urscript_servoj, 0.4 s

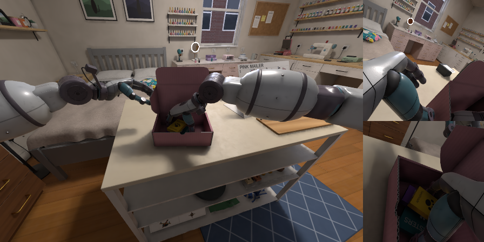R joints 132 38 -91 108 85 -52 6, 736 43 824, 6 0 -100, 41 91 2, 90, tips 21 4 153, 30 114 154, 6 115 155. L joints 117 71 -73 114 88 -25 66, 788 190 965, 13 -86 -49, -99 -8 -12, 61, tips 22 -17 153, 30 -99 155, 6 -99 154. Torso joints 218. Base. Head 4 34. Camera 285 6 1181, 83 6 -56, 7 -100 0
servoj([2.3039, 0.6547, -1.5883, 1.8854, 1.4914, -0.9111, 0.1093]) # right
rq_move(63) # right
set_thumb([0.021, 0.004, 0.153]) # right
set_index([0.030, 0.114, 0.154]) # right
set_middle([0.006, 0.115, 0.155]) # right
servoj([2.0363, 1.2394, -1.2689, 1.9978, 1.5283, -0.4427, 1.1587]) # left
rq_move(123) # left
set_thumb([0.022, -0.017, 0.153]) # left
set_index([0.030, -0.099, 0.155]) # left
set_middle([0.006, -0.099, 0.154]) # left
set_torso([0.218])
set_base([0.000, 0.000, 0.0000])
set_head([0.0723, 0.5944])

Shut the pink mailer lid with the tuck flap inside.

servoj([2.2911, 0.6599, -1.5897, 1.8870, 1.4840, -0.8965, 0.1068]) # right
rq_move(95) # right
set_thumb([0.023, 0.022, 0.153]) # right
set_index([0.030, 0.103, 0.156]) # right
set_middle([0.006, 0.108, 0.154]) # right
servoj([2.0339, 1.2079, -1.2654, 2.0351, 1.3901, -0.4618, 1.3099]) # left
rq_move(155) # left
set_thumb([0.022, -0.024, 0.153]) # left
set_index([0.030, -0.089, 0.155]) # left
set_middle([0.006, -0.090, 0.154]) # left
set_base([0.000, 0.000, -0.0003])
set_head([0.0704, 0.5936])
